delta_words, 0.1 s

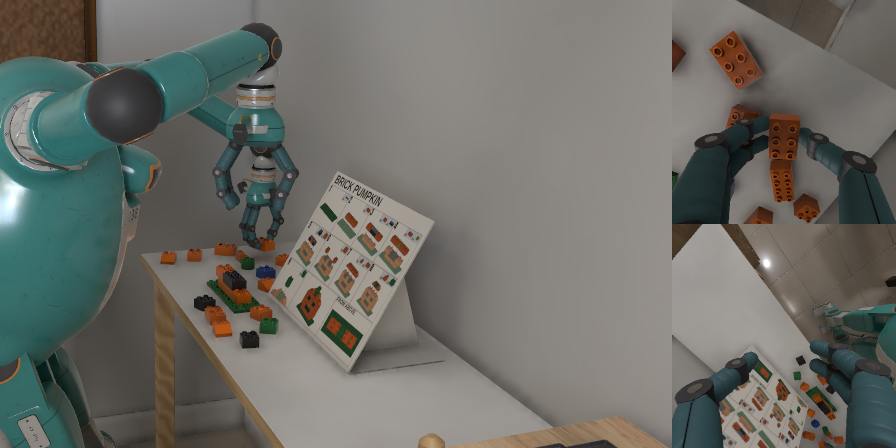R -111 356 1442, 1 100 1, -98 1 20, 56, tips 0 -37 146, 12 36 147, -12 36 147. L -150 639 2193, 0 100 0, 70 0 71, 27, tips 0 22 145, 12 -22 147, -12 -22 146. Base. Camera 681, 1 26 97, 100 -4 0

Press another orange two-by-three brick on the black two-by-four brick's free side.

R right 0t500500500i500500500m500500501 L left 2 up 15 near 43 cw 3 close 15t500491497i500508498m500507498 B500500500
